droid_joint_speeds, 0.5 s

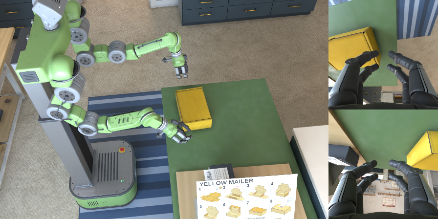R joints 9 -33 61 81 26 -73 -85, 572 -258 932, 74 -4 -67, -5 99 -11, 26, tips 19 -21 147, 18 21 147, -18 21 147, -18 -20 147. L joints -2 1 78 29 43 -117 -58, 604 157 956, 23 -9 -97, 19 98 -4, 20, tips 18 18 146, 18 -18 147, -18 -18 146, -18 18 147. Torso joints 709. Base. Camera 449 -1225 2350, 1 63 -78, 100 -8 -5

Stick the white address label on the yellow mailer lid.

[0.00, -0.06, 0.02, 0.06, 0.01, -0.01, 0.00, 0.80, 0.000, 0.000, 0.000, 0.000, 0.000, 0.000, 0.000, 0.000, 0.000, 0.000, 0.000, 0.000, 0.00, -0.09, 0.08, 0.04, 0.02, -0.03, 0.02, 0.84, 0.000, 0.000, 0.000, 0.000, 0.000, 0.000, 0.000, 0.000, 0.000, 0.000, 0.000, 0.000, 0.000, 0.008, -0.002, 0.000]
